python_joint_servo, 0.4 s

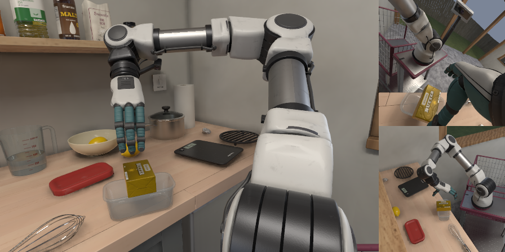R joints -66 -56 -76 112 -18 97 -102, 499 -351 1090, 0 0 -100, -27 96 0, 96, tips 15 -25 115, 21 119 116, 4 119 118, -13 119 114. Camera 364 114 1239, 4 -97 -26, -100 -4 -3
arm.servo_j([-1.150, -0.974, -1.333, 1.953, -0.308, 1.689, -1.785])
arm.gripper.move(0.096)
arm.move_thumb(0.015, -0.025, 0.115)
arm.move_index(0.021, 0.119, 0.116)
arm.move_middle(0.004, 0.119, 0.118)
arm.move_ring(-0.013, 0.119, 0.114)

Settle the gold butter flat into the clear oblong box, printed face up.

arm.servo_j([-1.199, -1.035, -1.388, 1.992, -0.397, 1.696, -1.858])
arm.move_index(0.021, 0.118, 0.116)
arm.move_ring(-0.013, 0.120, 0.114)
